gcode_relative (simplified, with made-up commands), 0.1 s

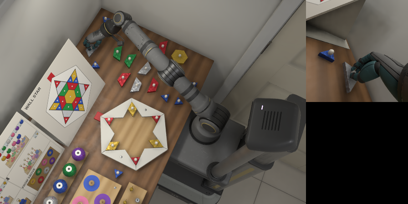R 681 -78 30, 15 13 -98, 75 63 20, 5, tips 13 30 104, 20 46 105, 5 47 105. Base. Camera 221 591 1461, 6 -37 -93, -90 -43 11

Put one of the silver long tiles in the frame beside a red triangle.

G91 G1 X0.0 Y0.0 Z0.0 A0.0 B0.0 C0.0 S0.0
